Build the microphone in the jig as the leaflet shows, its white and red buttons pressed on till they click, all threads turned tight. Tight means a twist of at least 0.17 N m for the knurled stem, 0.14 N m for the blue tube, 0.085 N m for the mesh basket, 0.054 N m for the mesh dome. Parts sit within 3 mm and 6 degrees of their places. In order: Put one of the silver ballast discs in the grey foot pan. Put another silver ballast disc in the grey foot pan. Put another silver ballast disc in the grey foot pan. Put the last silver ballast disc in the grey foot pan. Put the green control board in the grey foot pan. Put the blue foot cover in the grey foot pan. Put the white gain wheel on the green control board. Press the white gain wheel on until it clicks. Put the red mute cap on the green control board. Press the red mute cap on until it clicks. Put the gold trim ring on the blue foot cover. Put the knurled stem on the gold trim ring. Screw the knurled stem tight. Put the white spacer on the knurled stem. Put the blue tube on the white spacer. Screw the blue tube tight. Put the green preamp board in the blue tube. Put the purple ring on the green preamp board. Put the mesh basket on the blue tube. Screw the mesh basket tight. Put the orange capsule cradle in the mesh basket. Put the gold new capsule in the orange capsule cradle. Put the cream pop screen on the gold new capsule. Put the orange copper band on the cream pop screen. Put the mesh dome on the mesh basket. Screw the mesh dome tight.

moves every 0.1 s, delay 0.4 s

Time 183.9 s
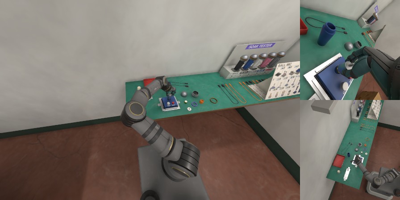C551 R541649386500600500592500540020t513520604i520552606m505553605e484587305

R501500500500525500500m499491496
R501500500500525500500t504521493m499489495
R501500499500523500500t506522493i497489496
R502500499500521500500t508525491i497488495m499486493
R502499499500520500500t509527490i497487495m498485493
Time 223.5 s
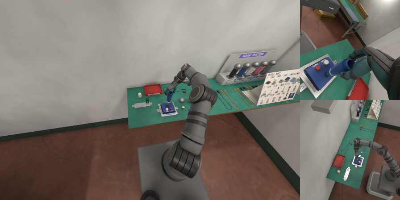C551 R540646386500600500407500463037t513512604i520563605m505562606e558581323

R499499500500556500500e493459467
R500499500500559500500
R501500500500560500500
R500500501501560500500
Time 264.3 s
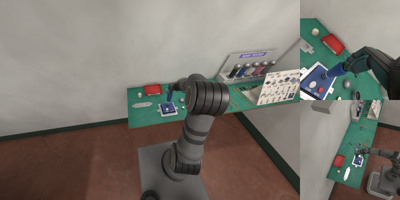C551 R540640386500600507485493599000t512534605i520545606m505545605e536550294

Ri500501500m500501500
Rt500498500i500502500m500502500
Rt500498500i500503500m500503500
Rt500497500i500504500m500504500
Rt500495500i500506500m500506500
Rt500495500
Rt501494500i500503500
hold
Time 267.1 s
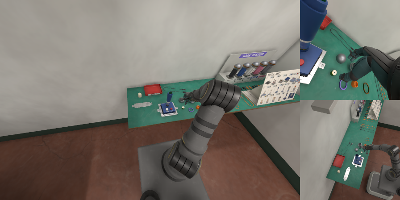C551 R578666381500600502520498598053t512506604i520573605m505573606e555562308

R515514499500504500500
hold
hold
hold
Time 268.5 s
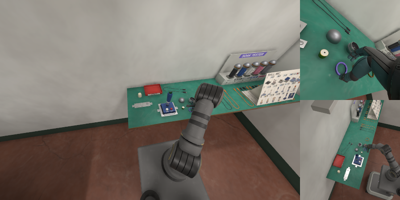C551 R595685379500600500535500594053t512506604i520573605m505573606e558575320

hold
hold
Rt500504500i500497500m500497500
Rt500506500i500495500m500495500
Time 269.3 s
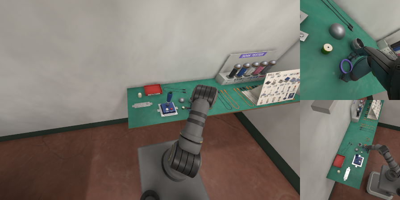C551 R595691379501600500535500594049t512509604i520570605m505572605e557579322

Rt500499500i500499500m500495500
Ri500501500m500495500
Rm500495500
Rm500494500
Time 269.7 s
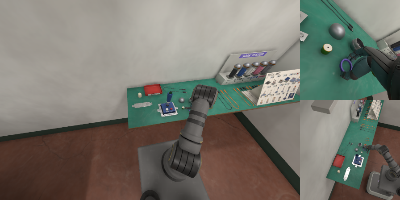C551 R595691379501600500535500594042t512513604i520566605m505569605e557579322

hold
Rm500494500
Ri500499500m500499499
Rt501506500i500497500m500497499
R499500499t501508500i499496500m500496499
R499495500
R500490500i499495499m500495499
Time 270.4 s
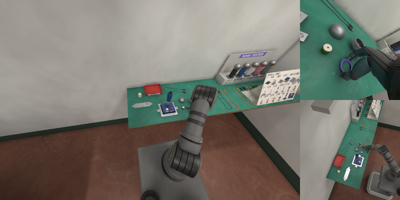C551 R595691379501600500535500594042t512511604i520566605m506565606e557579322

R500484500t500507499i500496499
R500483500
R500488500
hold
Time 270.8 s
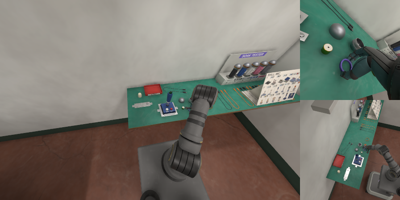C551 R595690379500600500535500594039t513513605i520565606m506565605e557578321

R500499500
hold
hold
R495493501500499500500
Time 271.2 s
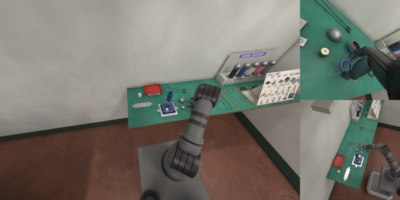C551 R595685379500600500535500594039t513513605i520564605m506564605e558574319

R488486502500498500500
R479474503500497500500
R471465504500496500500e492473479
R466459504499494500500e496470471
R463457504499494500500e507472464
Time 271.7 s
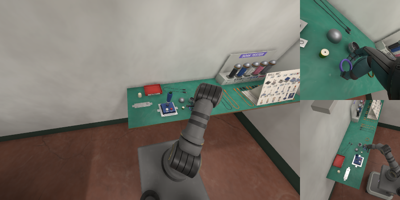C551 R593683379500600500534500594039t513513605i520564605m506564605e557573318

R462455505499494499500e518477458
R462453506500494499500
R461451505500493500500
R458449506500493500500
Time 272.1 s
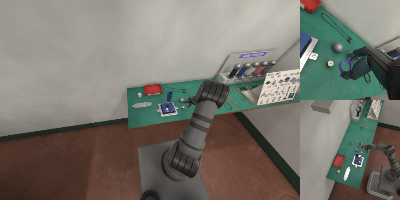C551 R581668381500600499528501596039t513513605i520564605m506564605e555562309

R455449506499493500500
R453450507499492500500
R452459507499492500500
R451473507499492500500
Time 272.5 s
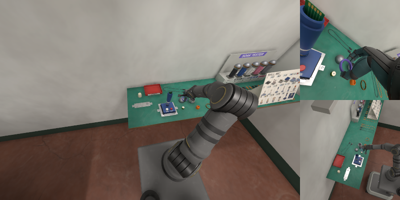C551 R567650383502600499520500598039t513513605i520564605m506564605e560556295

R456488507499493500500
R466498506500494500500
R480502504
hold
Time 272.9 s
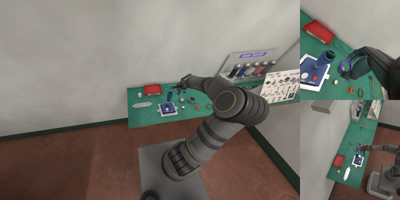C551 R550635385503600498511501599039t513513605i520564605m506564605e556552290

hold
R500500500
hold
hold
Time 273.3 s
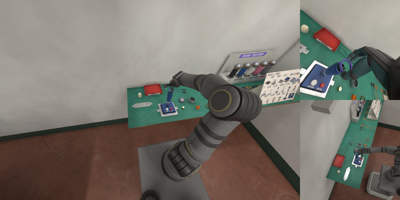C551 R540634386503600498506501600039t513513605i520564605m506564605e554552292

Rt499507499
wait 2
R500507501
R500514501
R500516501
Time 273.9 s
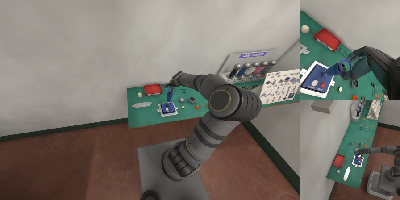C551 R540634386503600499506501600039t512513604i520564605m506564605e554552292

R500513500
R500510500e497501505
R500509500e497501505
R500509500e498501505
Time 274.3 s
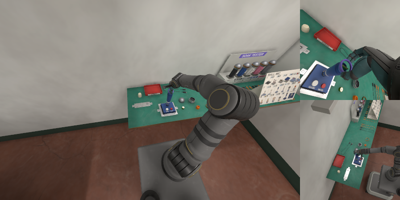C551 R540638386503600499506501600039t511513604i520564605m506564605e554553294

R500509500e499501505
R501506500e499501503
Rt501508499i500498500e499501501
hold
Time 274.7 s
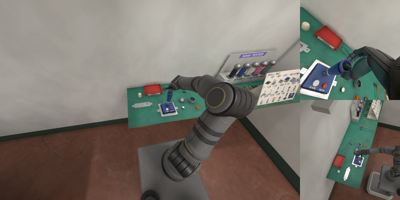C551 R540642386503600499506501600039t511513604i520564605m506564605e554553295

hold
hold
Rt501504500i500498500m500498500
Rt499500500i500499500m500499500
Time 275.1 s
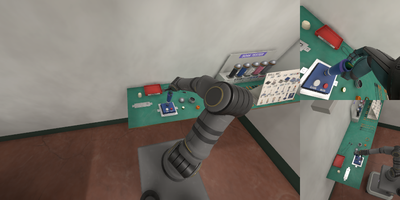C551 R540644386503600499506501600039t512513604i520565605m506565605e553554296

Rt500499500i500501500m500501500
Rt500498500i500502500m500502500
Rt500498500i500503500m500503500
Rt500497500i500503500m500503500
Rt500496500i500505500m500504500
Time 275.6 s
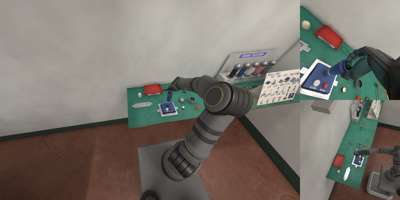C551 R540643386503600499506501600040t512512604i521565605m506565606e553554296

Rt501497500
Ri499502500
Rm500501500
hold
hold
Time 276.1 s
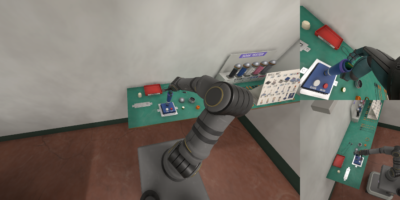C551 R540643386503600499506501600048t512508604i521570605m506569605e553554296

R500504501500507501500t500499500i500502500m500502500
R500508501500514501500
R500511501501519501500
R501511501501521501500
R501511501501520502500
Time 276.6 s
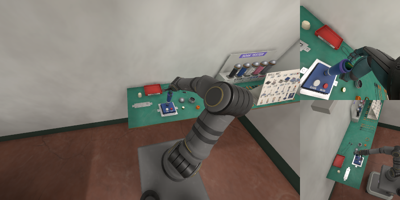C551 R540644386503600498508501600051t512507604i520571605m506571605e553553297

R501510501501518501500
R500506500501512501500
R500503500
hold
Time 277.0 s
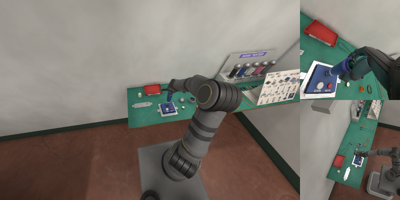C551 R541648387501600499533501595053t512507604i520573605m506572605e547554300

hold
hold
Rt500503500i500497500m500497500
Rt500505500i500495500m500495500
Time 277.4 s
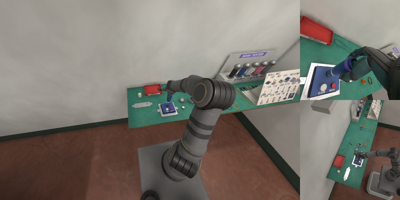C551 R540650387500600500542500591053t512507604i520573605m506572605e546554302

Rm500495500
R500499500500499500500t500505500i500495500m500495500
Rt500504500i500495500m500495500
R500500500500499500500t500504500i500495500m500495500
R500500501500499500500t500499500i500495500m500494500
Ri500495500m500494500
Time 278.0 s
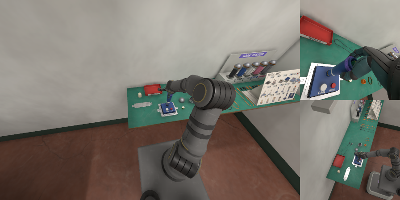C551 R540650387500600500542500591043t512511605i520568605m506567606e546554302

R501500501500499500500i500495500m500497500
Ri500495500m500500499
Rt501504500i500499500m500497499
R500500499500499500500t501511499i500497499m500494498
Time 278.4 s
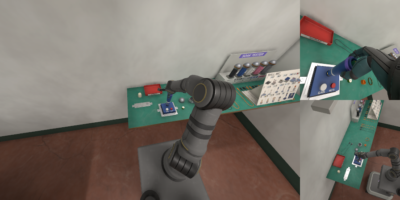C551 R540650387500600500541500591037t512512605i520562605m506561606e546554302

R500500499500495500500t501515498i499495498m499492498
R500500500500491500500t500513498i499494498
R500500500500489500500t500513498i499493499m500492498
R500500500500488500500i499492499m500492498
R500500500500488500500t499514498
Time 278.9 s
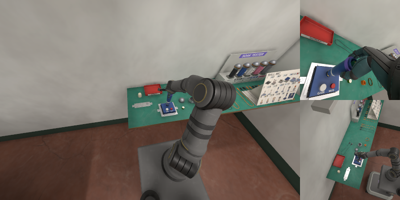C551 R540650387500600500539500592034t513513605i520560605m506560605e546554301

R499500500500488500500t498516497i499491498m500492498
Rt497518496i500490497m500491497
R499500500t495518496
hold
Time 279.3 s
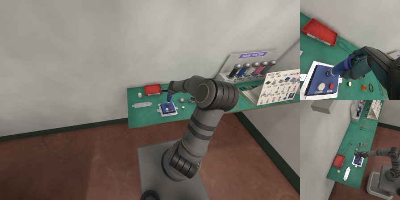C551 R541650387500600500526500596033t515513605i520560605m505559605e548554300

Rt494517496
hold
R500500500500498500500
R500500500500496500500t493517496i499490498
